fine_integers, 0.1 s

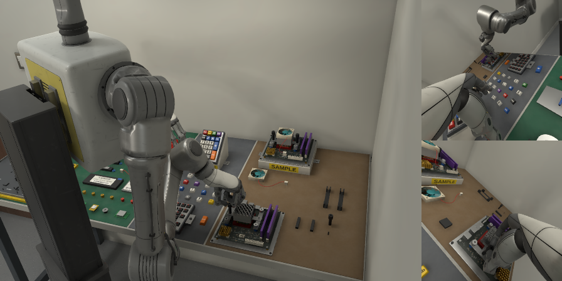R 340 -179 67, 1 -2 -100, 65 -76 2, 4, tips 17 36 122, 19 64 124, 7 49 68, -11 47 60. L 378 193 133, 0 -1 -100, -14 99 -1, 104, tips 9 10 133, 25 -112 135, 7 -113 135, -11 -113 131. Base. Camera -307 -903 880, 54 67 -51, 75 -66 -7
33974,-17905,6704,29207,10870,24,431,1726,3562,12171,1870,6363,12354,694,4863,6768,-1066,4710,6009,37775,19303,13302,-2195,31310,-89,10370,877,991,13309,2490,-11246,13485,651,-11256,13531,-1134,-11322,13129,0,0,0

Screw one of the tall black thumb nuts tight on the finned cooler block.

33973,-17954,6759,25240,18448,136,560,1733,3404,12165,1871,6344,12277,696,4785,6786,-1065,4717,6011,37782,19237,13310,-2198,31313,-84,10370,877,990,13309,2490,-11247,13484,652,-11254,13532,-1134,-11322,13129,-4,-1,-3
